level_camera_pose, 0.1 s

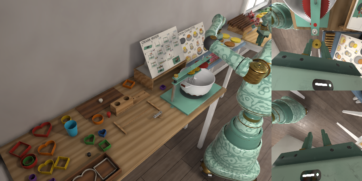R 1002 824 1568, -1 100 -1, 3 2 100, 31. L 590 806 1473, -1 100 0, -52 0 85, 28. Base. Camera 1943, 0 65 76, 100 0 0
R750706642499600499503502600031 L648701618499600500448500585028 B500500500

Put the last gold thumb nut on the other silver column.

L649705618500600500439500579018
